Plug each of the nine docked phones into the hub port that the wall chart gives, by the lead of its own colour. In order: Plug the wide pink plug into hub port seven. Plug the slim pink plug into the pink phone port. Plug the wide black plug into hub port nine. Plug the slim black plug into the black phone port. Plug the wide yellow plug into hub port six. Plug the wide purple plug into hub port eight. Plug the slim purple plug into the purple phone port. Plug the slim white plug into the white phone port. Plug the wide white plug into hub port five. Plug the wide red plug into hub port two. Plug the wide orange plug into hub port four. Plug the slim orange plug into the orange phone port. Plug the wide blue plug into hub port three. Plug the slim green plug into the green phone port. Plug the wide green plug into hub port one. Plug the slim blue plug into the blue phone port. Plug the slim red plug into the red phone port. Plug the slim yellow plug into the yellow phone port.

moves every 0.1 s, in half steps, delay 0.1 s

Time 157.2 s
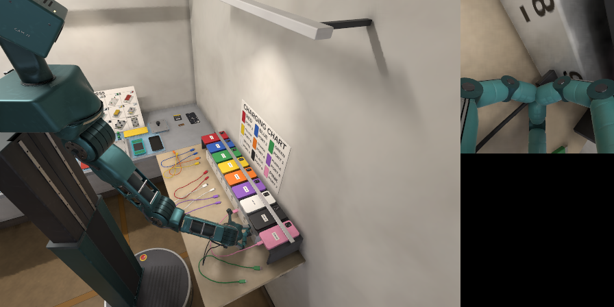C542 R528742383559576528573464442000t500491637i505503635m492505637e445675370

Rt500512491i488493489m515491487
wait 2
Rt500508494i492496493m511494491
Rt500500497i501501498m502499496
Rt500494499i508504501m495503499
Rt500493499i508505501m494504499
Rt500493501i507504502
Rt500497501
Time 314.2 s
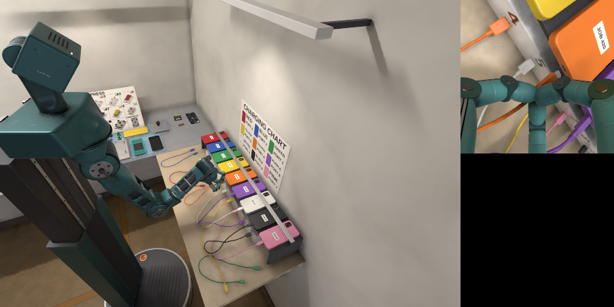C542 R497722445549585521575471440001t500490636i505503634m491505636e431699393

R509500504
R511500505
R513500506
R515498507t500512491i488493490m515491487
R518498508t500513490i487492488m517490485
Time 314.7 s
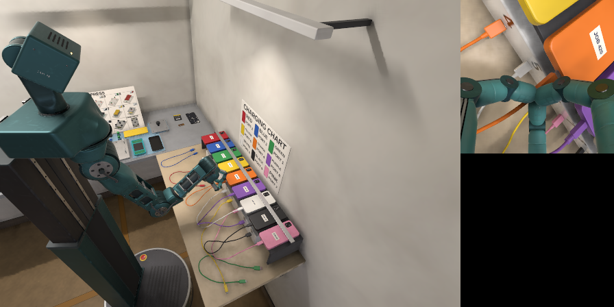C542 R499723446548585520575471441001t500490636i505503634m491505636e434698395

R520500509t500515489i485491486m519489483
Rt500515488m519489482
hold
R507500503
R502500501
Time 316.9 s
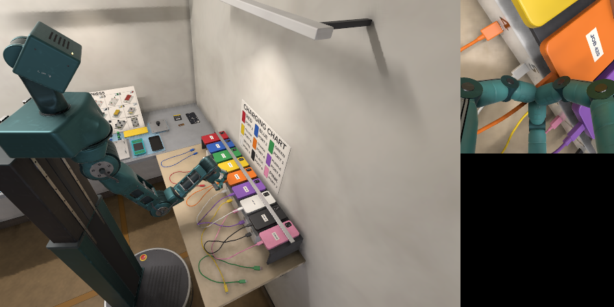C542 R500722447549585521575471440000t500491637i505503635m491505637e433698394

Rt500494500i509505502m495503500
Rt500493500m494503500
Rt500495501
Rt500498500m498501500
hold
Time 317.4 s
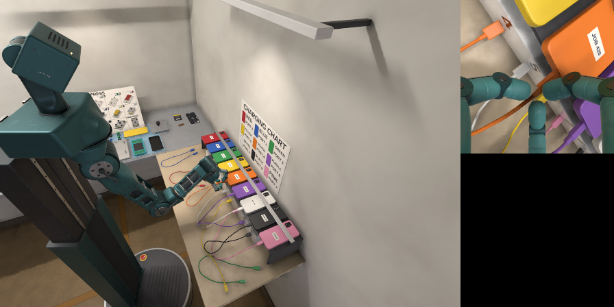C542 R499722447549585520575471440015t500484636i513508636m486508636e433698394

R498498499501500498500
R496496498502500496500t500501500
R489492495503500493500
R482486492506500487500
R475484488508500482500
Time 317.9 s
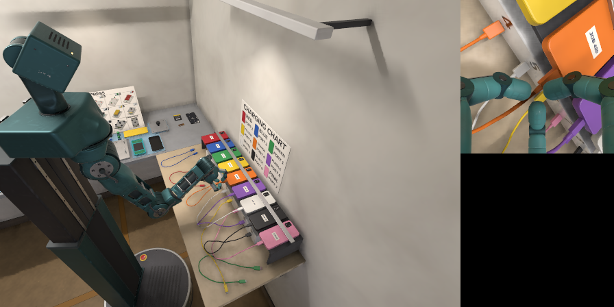C542 R498721446552582522574469440015t500484636i514508637m486508636e431699393

R470484488510498478500
R467488500512498475500
R466492522514498469500
R464496541514496469500
R463502556513496471500
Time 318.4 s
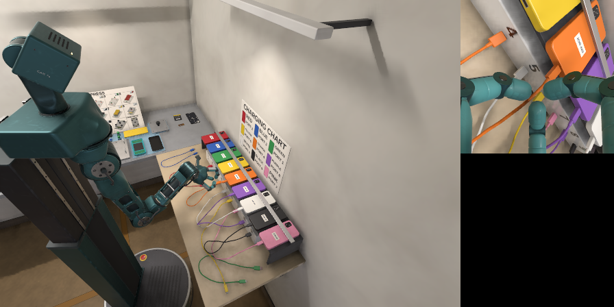C542 R489717449571563532565458437015t500484636i514508637m486508636e413704384

R462510568509496480500
R459516576501494494500
R455520583495494506500
R452526590491494516500
R450526594490492522500
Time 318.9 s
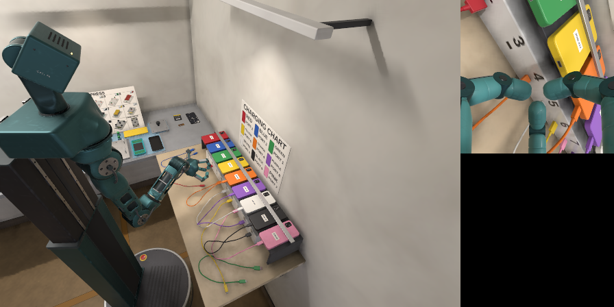C542 R479721468573559535565455439015t500484636i514508637m486508636e411704386

R449524593489492524500
R449522593488494525500
R451522592486492526500
R452522595487492527500
R452524595487492527500
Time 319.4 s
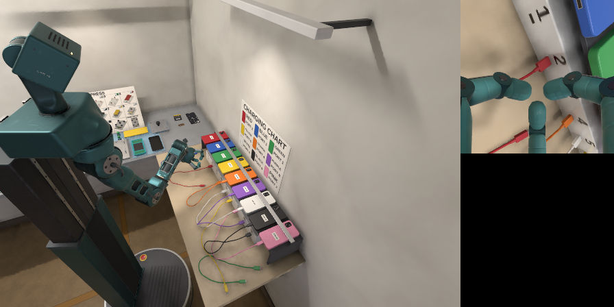C542 R465728493556577531578464448015t500484636i514508637m486508636e419698407

R450526594488494525500
R449526591493494521500
R453524588495492515500
R460522578498492508500
R467518562
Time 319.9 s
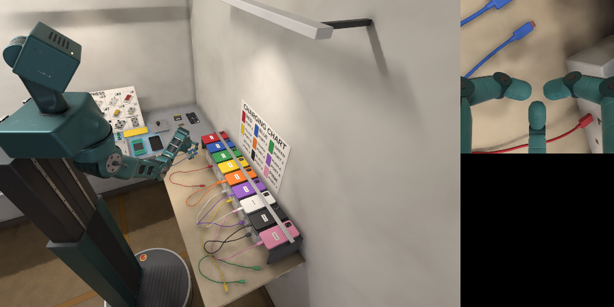C542 R452735518539588526586475456015t500484636i514508637m486508636e423684430

R476514542501496503500
R487506525
R494502508
hold
hold
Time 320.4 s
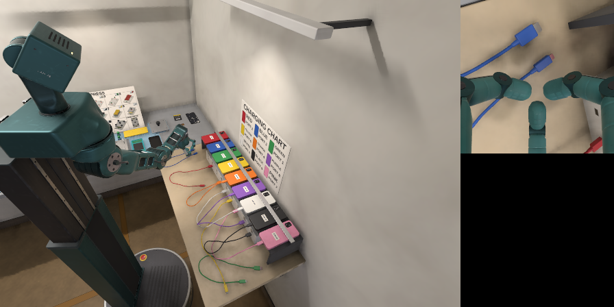C542 R447738526537589527587476458015t500484636i514508637m486508636e423675440

hold
hold
R502500501
R504500502
hold
hold
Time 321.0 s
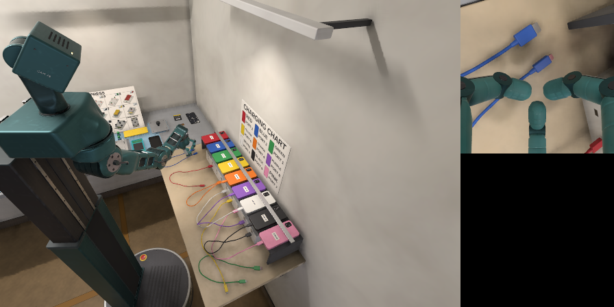C542 R447738526537589527587477457015t500484636i514508637m486508636e423675440

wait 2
R500498500
Re499514497
Re499524497
Re499528497
Re499528497
Re498532499
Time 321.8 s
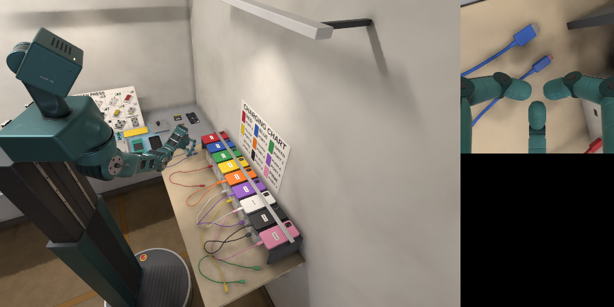C542 R447738526537589527587477458015t500484636i514508637m486508636e423681440

R500498500e500536500
Re499536502
Re501538503
Re500538504
Re500538504
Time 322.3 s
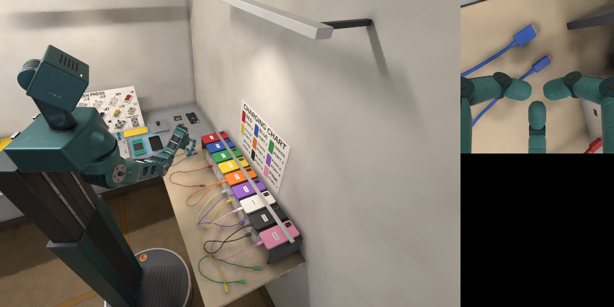C542 R447738527537589528587477458015t500484636i514508637m486508636e423689440

Re502536505
Re501534507
Re501530507
Re501528507
R500500500e501526507
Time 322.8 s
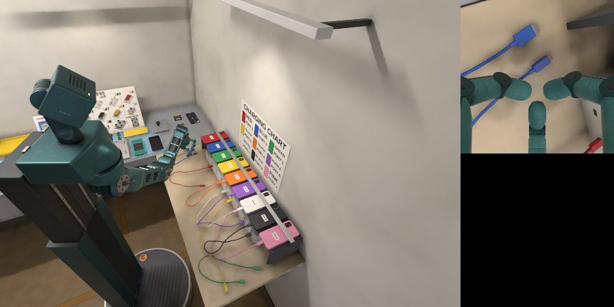C542 R447738526537589527587477458015t500484636i514508637m486508636e424699441

Re502524505
R500502500e500520504
Re500514504
hold
Re499508502
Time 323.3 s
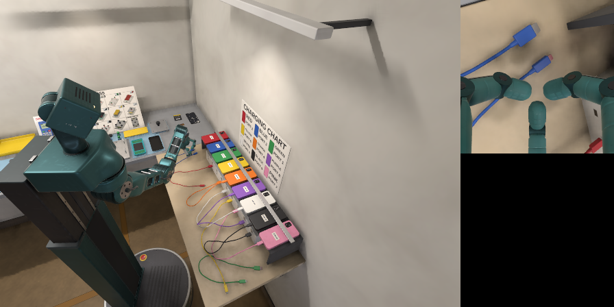C542 R447738526537589527587477458015t500484636i514508637m486508636e424704443

hold
hold
hold
hold
R492506512
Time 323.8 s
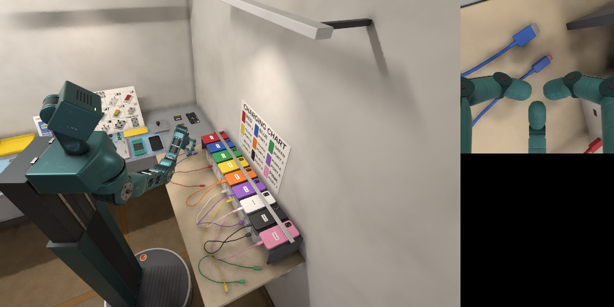C542 R447738527537589527587477457015t500484636i514508637m486508636e424705444

R484512526500498500500
R478514534
R479514537499498502500
R481512531
R487508523502498501500
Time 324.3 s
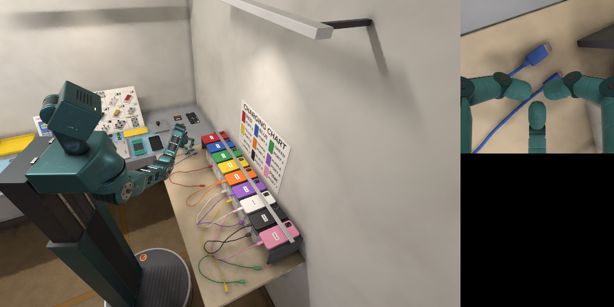C542 R443741533536589527588477459015t500484636i514508637m486508636e423700448

R492504512
hold
hold
hold
R509514504
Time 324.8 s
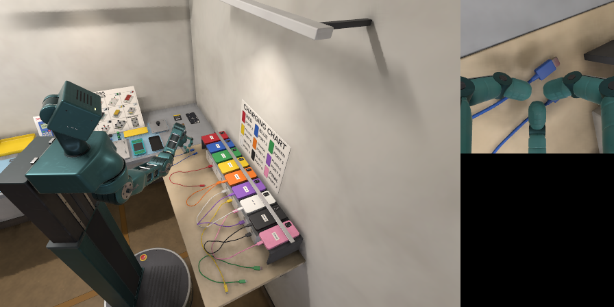C542 R441742536536589528588477459015t500484636i514508637m486508636e422698450

R517526512500502500500
R516528514
R511524509500502500500
R506520505
R504514502
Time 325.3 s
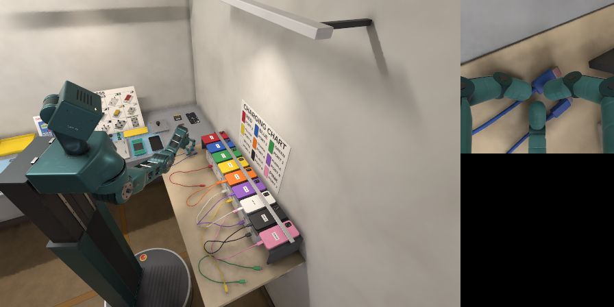C542 R445748539536589527588477458015t500484636i514508637m486508636e423694451

hold
hold
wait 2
R500502500t500505500i496497500m504498500
R502502501
R502504501
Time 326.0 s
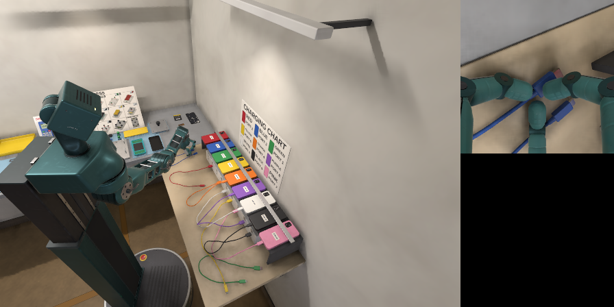C542 R445749539536589527588477458011t500487636i512507637m488507636e424693452

Rt500502498i496498497m504498498
Rt500506496i491495493m509495494
Rt500510493i486492489m514492489
hold
Rt500507495i493496495m510494492
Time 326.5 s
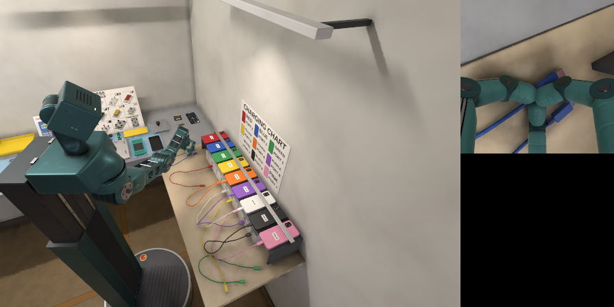C542 R445750539536589527588477458001t500490635i506503633m491505635e424693452

Rt500507496i494496496m509495493
Rt500506497i495497498m508496495
Rt500505498i497498499m506496496
R499500502503500499500t500508495i492496495m511494492
R500494500504502495500t500513490i486492488m517490485
R498482495506504492500
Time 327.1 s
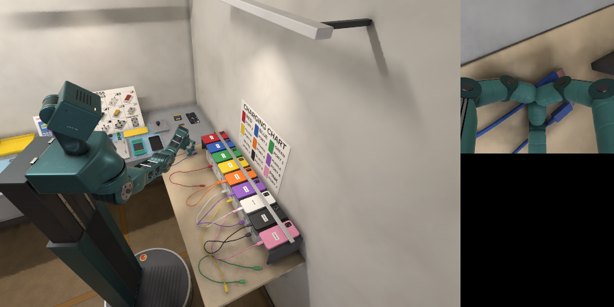C542 R445749539537589528588477458001t500490636i506503634m491505636e424694452

R493468486510504487500t500512491i487493489m516491486
R489452471510506487500t500511492i489494491m514492488
R485432451507508490500t500512492i488493490m515491487
R483418442503512493500t500513490i486492488m517490485
R483416437503520495500t500515489i484491486m518489483
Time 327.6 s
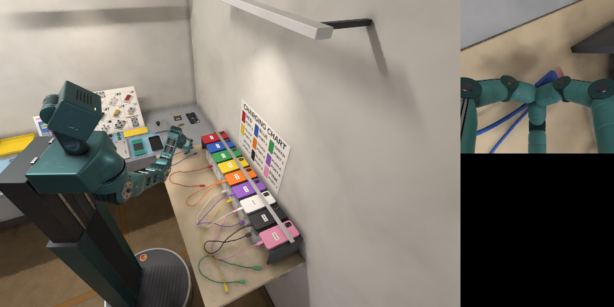C542 R443739533546583532583472452000t500491636i505503634m491505637e419706444

R483416437504522491500t500516487i483490484m519489481
R483416435508518484500
R484422433512512475500m520489481
R488432431512508468500
R499448425512506468500
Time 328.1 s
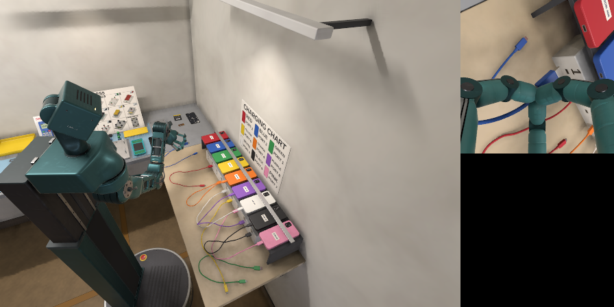C542 R439716516560574531572467438000t500491637i505503635m491505637e412713439

R513466418514502469500
R528490414509500476500
R544514414504502486500
R553536419
R556552427
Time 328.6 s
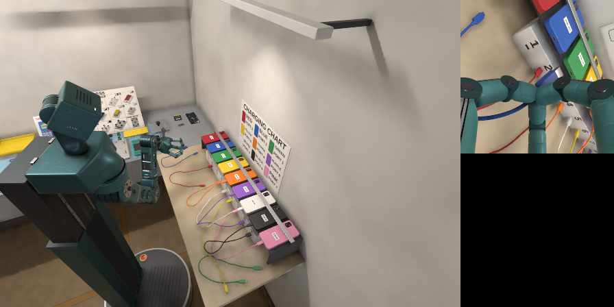C542 R444709494575555536562459433000t500491637i505503635m492505637e409725424

R560560437495500506500t500515489i485491486m518490483
R564564448492500514500t500512491i488493490m515492487
R569568459491502520500
R571568471489502524500
R571564480488502525500
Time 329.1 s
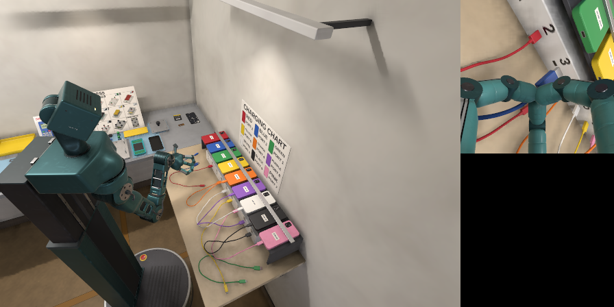C542 R460726477570563533565461435000t500491637i505503635m492505637e416733407

R567560489486500526500
R558548498487500525500
R547532508490502522500t500513490i487493488m516491486
R536518512492502516500t500512491i488493489m515492487
R527510513494500513500
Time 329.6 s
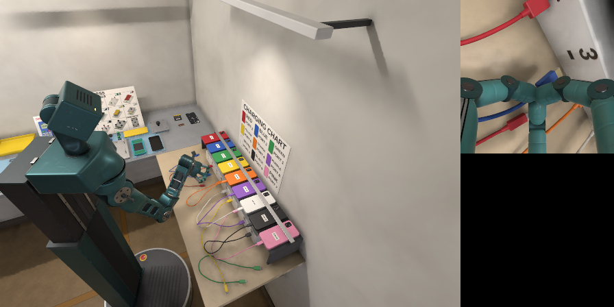C542 R476741475554581524573470438000t500491637i505503635m492505637e427730408

R518506508497500507500
R509502504
hold
hold
hold
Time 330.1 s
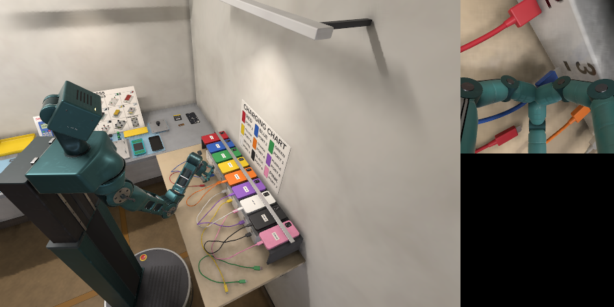C542 R480742477549584522574473439000t500491637i505503635m492505637e432727411

hold
R503500499502492492500
R504498500501486483500
R506498501500490487500
R507500503
R511500505
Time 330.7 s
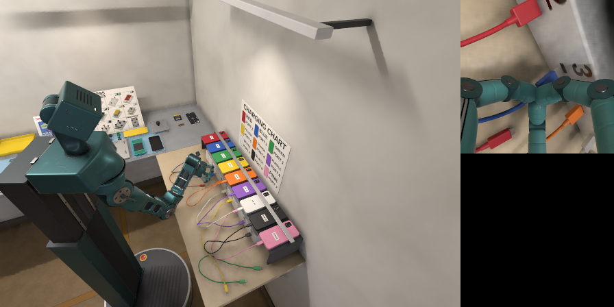C542 R481742477554580526576467443000t500491637i505503635m492505637e430729410

R513500506
R515500507
R515500505t500513490m516491486
R519500507t500514489i485492487m517490484
R520500509t500516488i484491485m519489482
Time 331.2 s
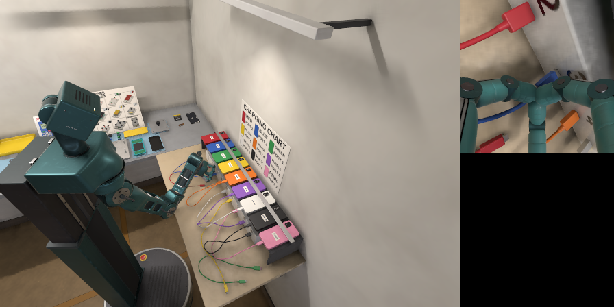C542 R484742478554580525576467444000t500491637i505503635m491505637e432728411

Rt500516487i483490484m520489481
hold
R507500503
R502500501
R498500499
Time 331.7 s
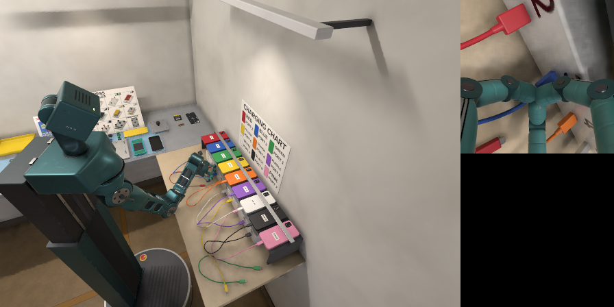C542 R485742478554580525576467444000t500491637i505503635m492505637e432727411

hold
R498500499
Rt500513490i487492488m516491485
Rt500512491i488493489m515491487
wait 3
R496500498
hold
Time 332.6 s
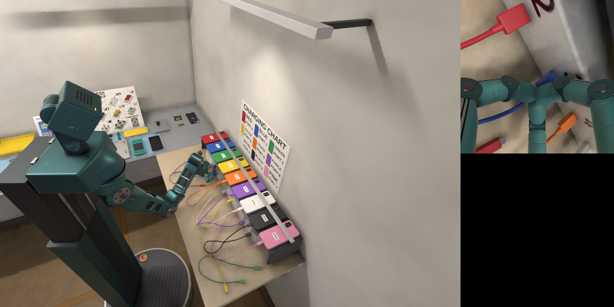C542 R485742478554580526576467443000t500491637i505503635m492505637e432727411

Rt500513490i487492488m516491486
R495498498t500514489i485491487m518490484
Rt500516487i484490484m519489481
Rt500517487i483490483m520488480
hold
R498498499500500500500
hold
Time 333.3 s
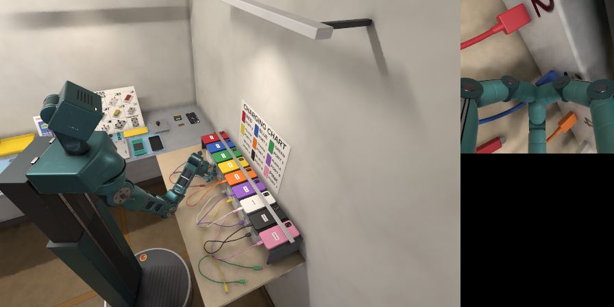C542 R484742478554580526575467443000t500491637i505503636m492505637e432728411

hold
hold
R500500500
hold
hold
hold
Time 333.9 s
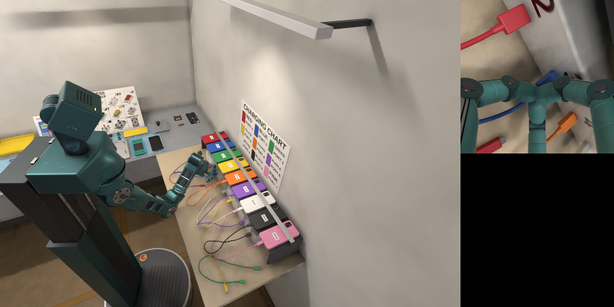C542 R484742478554580526576467444000t500491637i505503636m492505637e432727411

hold
Rt500511491i489494489m514492487
Rt500500496i500500497m503498495
Rt500494499i508505501m495503499
Rt500493499m494503499
R498498499t500493501m493504501
Rt500497501m497502501
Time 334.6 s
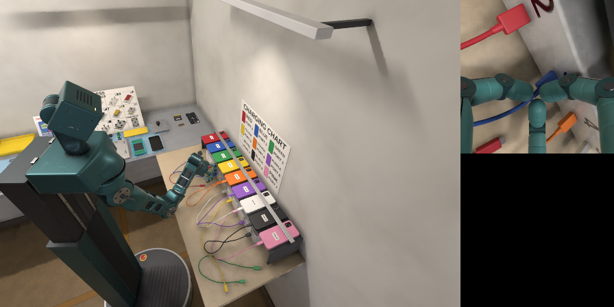C542 R485742478554580526576467443012t500485636i511507636m488507636e432727411

hold
Rt500501500
R496498498502500496500
R489496495503500493500i501501500
R483490490505500489500
R476480485507500485500
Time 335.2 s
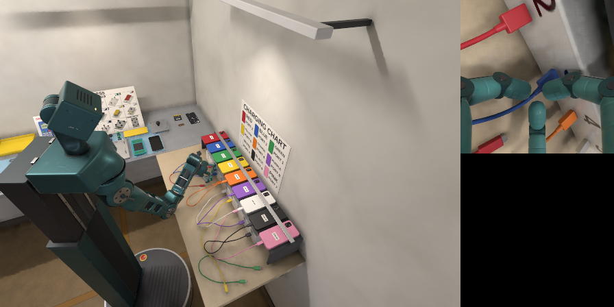C542 R483742478556578527575466443015t500484636i513508636m486508637e431728410

R476464471510502483500
R483450455511504481500
R501442441511506481500
R516438432511508481500
R522442433510508483500
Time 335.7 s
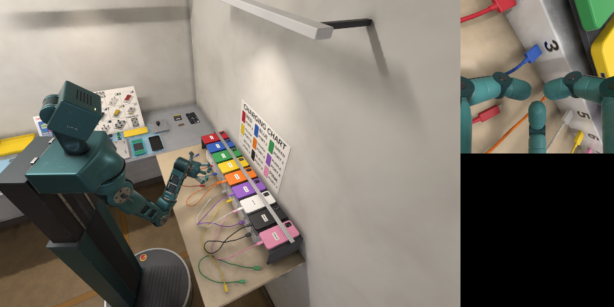C542 R479730468569565532567459438016t500484636i514508636m486508637e424733403

R521450439508506486500
R518464456507504490500
R511478472
R506490487502502496500
hold
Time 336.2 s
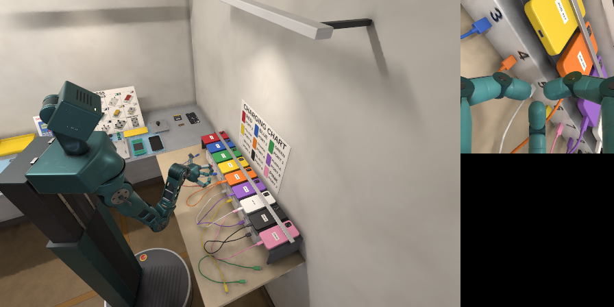C542 R484718454577555533560457432016t500484636i514508636m486508637e425734397

hold
hold
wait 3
R502500501
hold
hold
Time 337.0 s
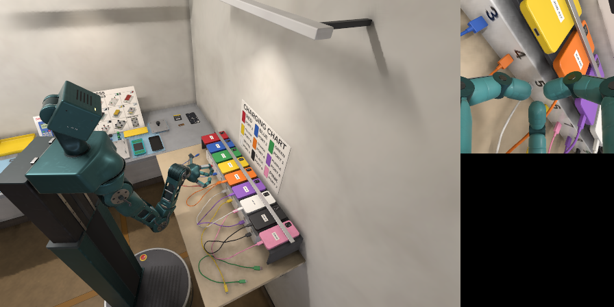C542 R485718454577554533559457432016t500484636i514508636m486508637e425734397

hold
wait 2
Re493492492
R500502500e486486487
Re483484484
Re482482483
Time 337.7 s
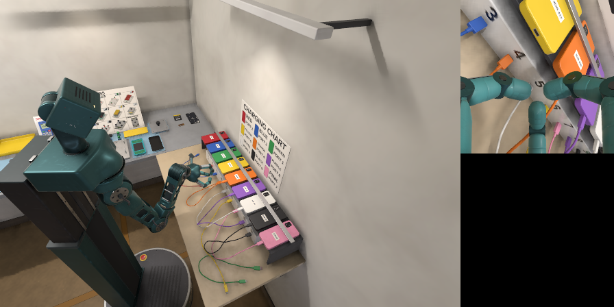C542 R485718454577554533559457432016t500484636i514508636m486508637e423733396

Re481478480
Re478474477
Re476470476
Re476468476
Re478466477
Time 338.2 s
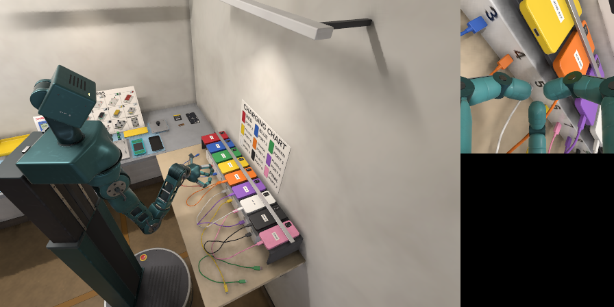C542 R485718454577554533559457432016t500484636i514508636m486508637e418726391

Re478464477
Re479462479
Re481462480
Re481462480
Re482460483
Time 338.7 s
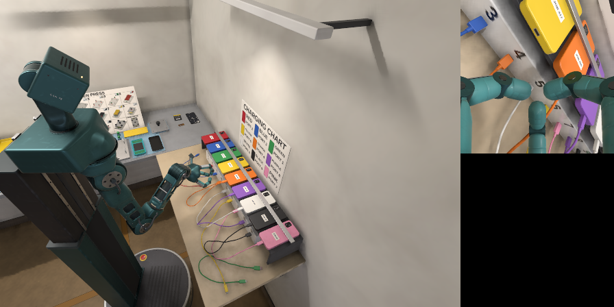C542 R485718454577554533559457432016t500484636i514508636m486508637e412717385

Re483460484
Re485460484
Re486460487
Re488460488
Re491466491
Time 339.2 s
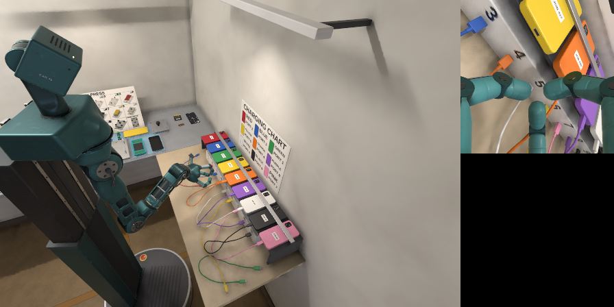C542 R485718454577554533559457432016t500484636i514508636m486508637e408706381

R500498500e494474493
Re495480496
Re497484497
hold
R499498497e498492499
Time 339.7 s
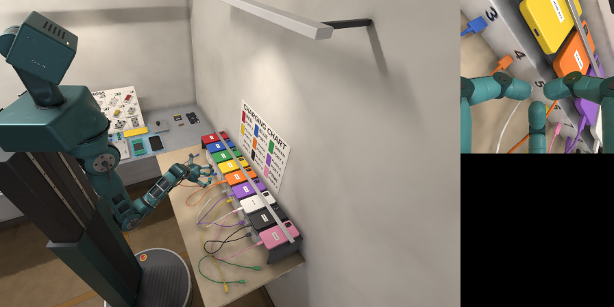C542 R485718454577554533559457432016t500484636i514508636m486508637e406699379

hold
hold
hold
hold
R507498485500502500500
R511496466499504502500
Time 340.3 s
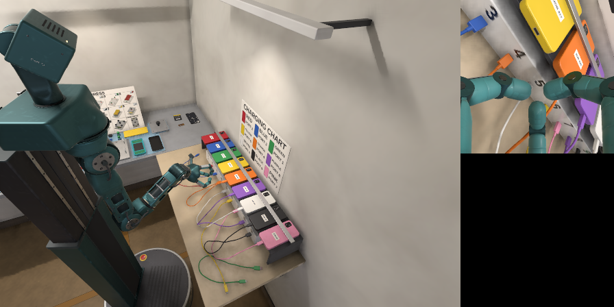C542 R485718454577554533559457432016t500484636i514508636m486508637e406698378

R518494442501504503500
R524492423502506501500
R529496408504508502500
R530498401504508500500
R530500397505506498500
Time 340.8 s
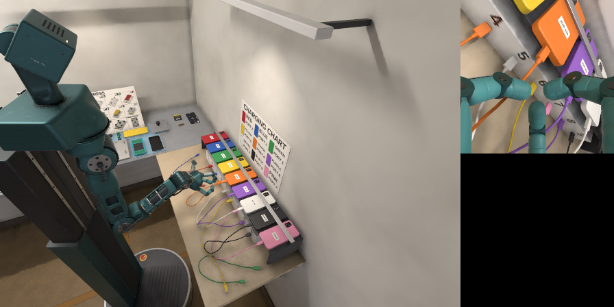C542 R490717437578555530557459428016t500484636i514508636m486508637e401698375

R530500397504506495500
R530500395505508494500
R529502394508508493500
R527502393507508494500
R529500394505508498500
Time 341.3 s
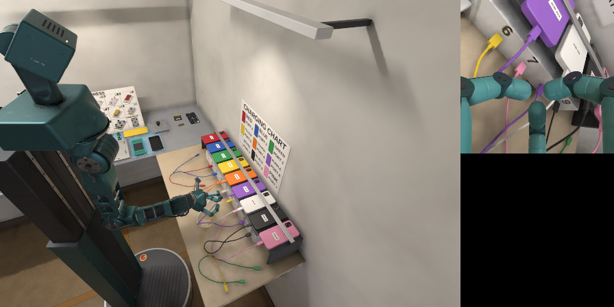C542 R498717409582550529551462423016t500484636i514508636m486508637e396697378

R530502395504508502500
R530502395501508503500
R530502395500506504500
R530502395502506505500
R530500397502508505500
